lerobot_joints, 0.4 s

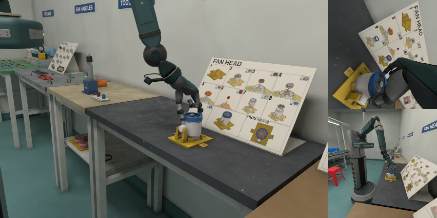R joints 9 60 103 -26 -37, 632 -97 91, 12 -39 -91, 94 34 -2, 44, tips 14 5 124, 15 85 125, 6 44 71. Torso joints 781. Base. Camera 321 -860 343, 26 93 -27, 97 -26 4
{"j1.pos": 8.8, "j2.pos": 60.5, "j3.pos": 103.0, "j4.pos": -25.6, "j5.pos": -37.0, "grip.pos": 46, "thumb_x.pos": 14.1, "thumb_y.pos": 5.5, "thumb_z.pos": 124.4, "index_x.pos": 15.3, "index_y.pos": 85.4, "index_z.pos": 125.3, "middle_x.pos": 6.4, "middle_y.pos": 43.5, "middle_z.pos": 71.4, "t1.pos": 781.0, "forward.pos": 0.0, "left.pos": 0.0, "turn_left.pos": 0.0}

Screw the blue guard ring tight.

{"j1.pos": 11.8, "j2.pos": 60.2, "j3.pos": 99.8, "j4.pos": -15.8, "j5.pos": 8.7, "grip.pos": 30, "thumb_x.pos": 16.0, "thumb_y.pos": 20.2, "thumb_z.pos": 124.3, "index_x.pos": 16.2, "index_y.pos": 71.4, "index_z.pos": 125.2, "middle_x.pos": 6.4, "middle_y.pos": 43.6, "middle_z.pos": 66.8, "t1.pos": 780.9, "forward.pos": 0.0, "left.pos": 0.0, "turn_left.pos": 0.0}
